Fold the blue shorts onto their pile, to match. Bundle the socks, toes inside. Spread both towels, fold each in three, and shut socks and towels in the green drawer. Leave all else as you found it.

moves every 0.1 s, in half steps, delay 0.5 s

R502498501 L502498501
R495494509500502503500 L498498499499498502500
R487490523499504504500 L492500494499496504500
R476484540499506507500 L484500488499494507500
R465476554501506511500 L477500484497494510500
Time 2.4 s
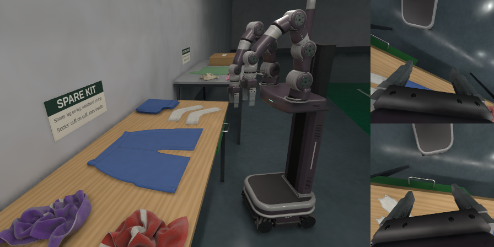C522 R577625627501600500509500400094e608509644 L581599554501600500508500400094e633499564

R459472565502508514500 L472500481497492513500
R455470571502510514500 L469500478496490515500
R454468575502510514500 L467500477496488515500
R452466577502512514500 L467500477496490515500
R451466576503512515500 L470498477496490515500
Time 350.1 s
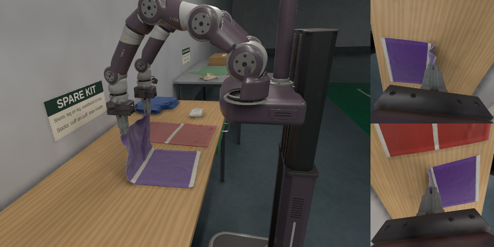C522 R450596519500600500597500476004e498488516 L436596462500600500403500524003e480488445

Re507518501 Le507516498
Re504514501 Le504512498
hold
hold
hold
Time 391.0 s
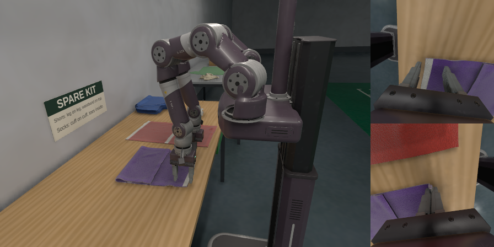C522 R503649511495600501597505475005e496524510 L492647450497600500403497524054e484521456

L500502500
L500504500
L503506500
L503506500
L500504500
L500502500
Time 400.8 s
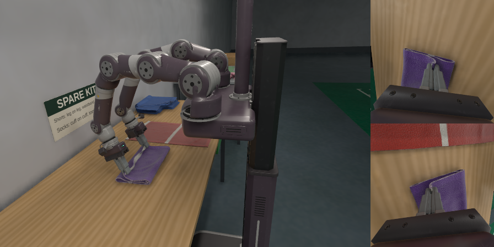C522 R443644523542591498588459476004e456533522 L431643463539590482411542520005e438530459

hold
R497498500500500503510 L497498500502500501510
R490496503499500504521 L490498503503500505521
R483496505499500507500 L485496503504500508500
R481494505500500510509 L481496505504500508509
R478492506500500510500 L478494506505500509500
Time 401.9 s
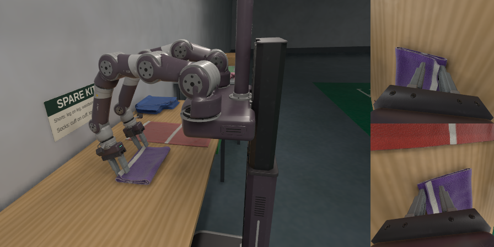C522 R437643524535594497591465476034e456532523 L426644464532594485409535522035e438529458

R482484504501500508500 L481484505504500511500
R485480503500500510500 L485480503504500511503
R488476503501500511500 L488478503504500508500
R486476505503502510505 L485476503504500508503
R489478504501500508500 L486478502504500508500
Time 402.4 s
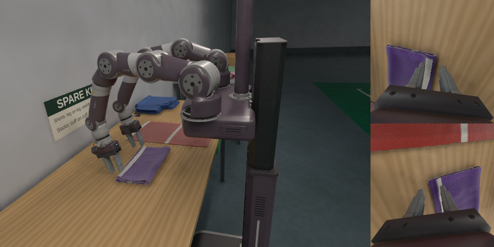C522 R431642526526596498594474476043e456530524 L419642466525596489406527523043e437527457

R490480503499500507500 L488480503504500508500
R492484501501500506500 L492484504
R493488502501500506500 L493488502502500504500
L497492500
hold
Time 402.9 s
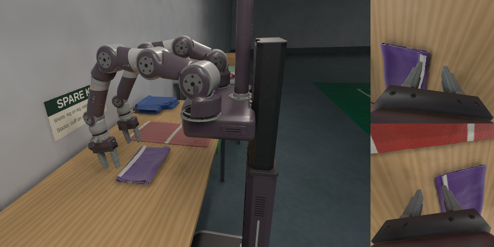C522 R426636527518598499595482476048e457524524 L414637467517598493404518524049e438520456

hold
hold
B500498500
B501491500
B502480500
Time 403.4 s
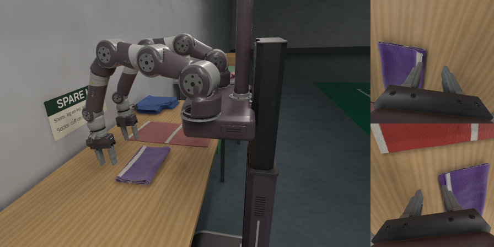C522 R424634528513599499596487476048e458521524 L412634468513599495404514524049e439518455

B502470500
B503461500
L503498505 B504452500
B504445500
B504439500
B505435500
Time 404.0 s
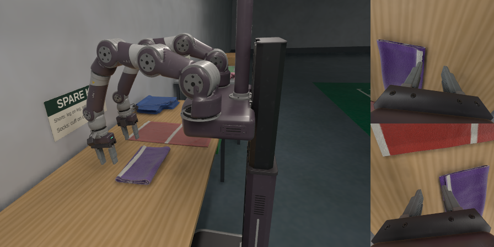C522 R425633532514599499596487476048e459521532 L412634472513599495404514524049e440518463

B506433500
R502498501 B505432500
B505433500
B505435500
B505439500
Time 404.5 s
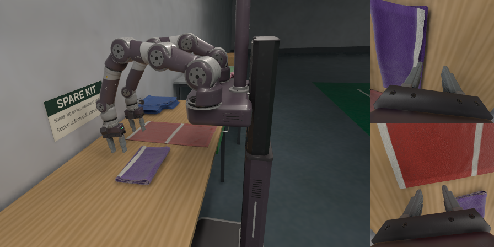C522 R430634561514599499596487476048e464521562 L417634501513599495404514524049e445518493

B504444500
B504451500
B503459500
B503468500
B502478500
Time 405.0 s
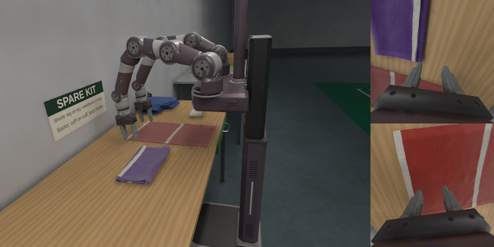C522 R436634597513599498596487476048e470521597 L423634537513599495404514524049e451518528

B501488500
hold
hold
hold
hold
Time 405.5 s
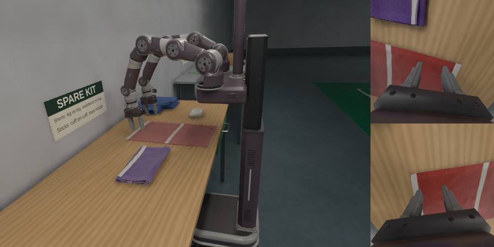C522 R439634620513599498596487476048e473521617 L427634560513599494404514524049e454518548

hold
R498502503 L493502505
R492506504500500503500 L483506505500500503500
R485510503501500506500 L473510505503500505500
R481514505499500507500 L464512507502500507500
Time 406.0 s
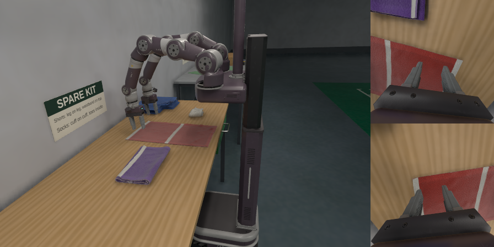C522 R440633621513599499596487476048e473521618 L427634561513599495404514524049e454518549

R479516507499500507500 L459514511502500507500
R477516507501500508500 L457516512504500508500
R478516508501500508500 L459516511504500508500
R479514507501500508500 L461514510502500507500
R483512505 L468510508502500507500
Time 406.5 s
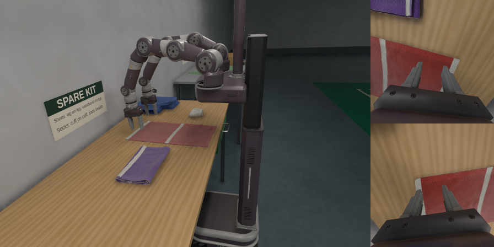C522 R437635622511599499596489476048e473524619 L423636562511599496404511524049e453522549

R489508504502500504500 L479506504
R496502502500500503500 L490502503
hold
L503498500502500501500
hold
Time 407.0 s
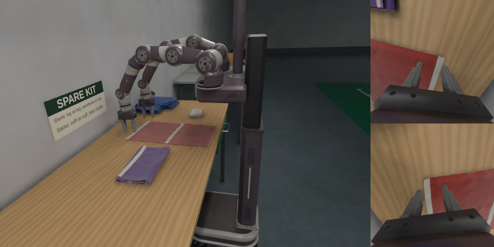C522 R431640624505600499597495476048e472530620 L411640565505600498403505524049e451531549

hold
R501508498 L503508500
R504516498 L504518501
R504520498 L504522501
R504520498 L504518501
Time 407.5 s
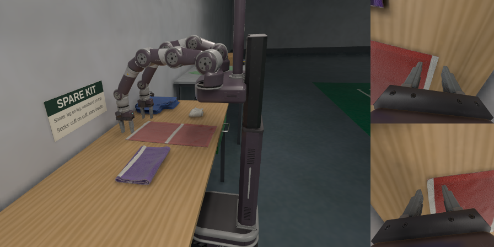C522 R430641625503600499597496476048e472530620 L409641566504600499403504524049e451533548

R504520498 L506520499
R505518497 L504518501
R504510498 L504510501
R503502500
hold
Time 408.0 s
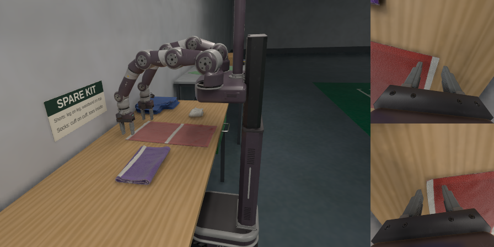C522 R430645624503600499597496476048e471534620 L409645566504600499403504524049e451537549

hold
R503500500 L501500498
R503502500 L501502498
R501506498 L503504500
R501506498 L503506500
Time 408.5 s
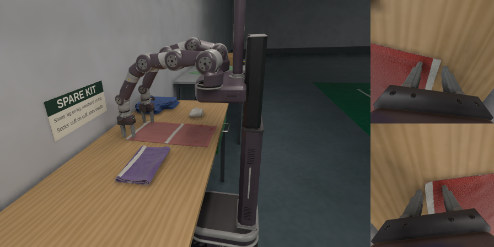C522 R430648624503600499597496476048e471536619 L410648566504600499403504524049e451539549

R503506500 L503506500
R503506500 L501506498
R503508500 L503506500
L503506500
L503506500
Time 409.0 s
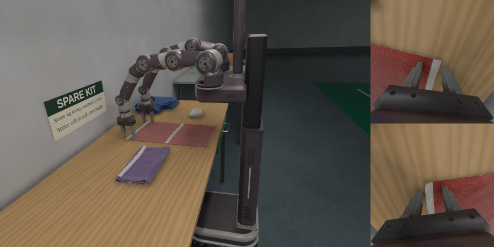C522 R430650624503600499597496476048e471538619 L410650566504600499403504524049e451540549

R503506500 L503506500
R503506500502500501496 L504506498500500500495
R506506499 L507506498
R508504499500500500494 L507504498502500501495
R510506497 L510506497
